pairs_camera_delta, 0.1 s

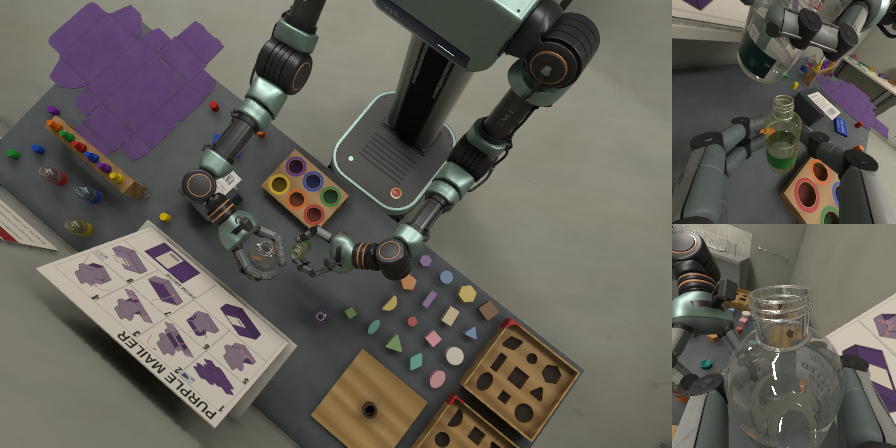R -136 96 1035, 64 74 20, -61 65 -46, 21, tips 0 -21 143, 12 15 144, -12 19 144. L -84 61 1131, -89 -7 45, -1 -98 -18, 30, tips 0 22 144, 12 -25 146, -12 -25 146. Base. Camera 1303, 0 -17 -99

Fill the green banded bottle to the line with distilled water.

R: position x=+4 y=+2 z=-6 rotation rx=-5.9 ry=-5.7 rz=-0.6 grip=-16 thumb thumb_x=+0 thumb_y=+15 thumb_z=-5 index index_x=+0 index_y=-9 index_z=-2 middle middle_x=+0 middle_y=-11 middle_z=-3 | L: position x=+6 y=-32 z=-26 rotation rx=+8.0 ry=+5.5 rz=+2.6 grip=-15 thumb thumb_x=+0 thumb_y=-28 thumb_z=-13 index index_x=+0 index_y=+25 index_z=-9 middle middle_x=+0 middle_y=+25 middle_z=-9 | base forward=+0 left=+0 turn_left=+0.0
